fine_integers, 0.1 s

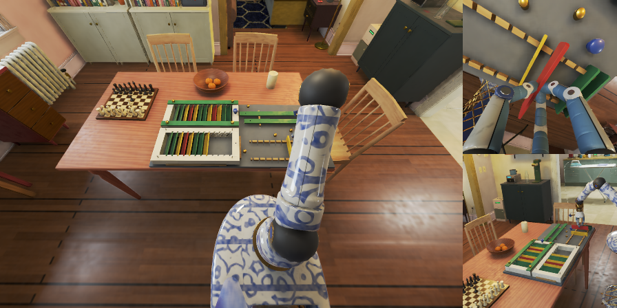R 523 -200 107, 0 1 -100, -2 -100 -1, 1, tips 0 -11 146, 6 5 144, -4 5 145. Base. Head 0 57. Camera 10 151 782, 54 0 -84, 0 -100 0
52252,-20009,10709,-31345,344,-75,74,0,-1113,14607,594,471,14434,-425,478,14523,0,0,0,-14,10015

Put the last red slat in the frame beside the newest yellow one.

52504,-15845,12724,-30622,262,88,2827,0,1506,12868,-2065,-1261,12028,2356,-1394,11825,-2,7,2,-11,10003
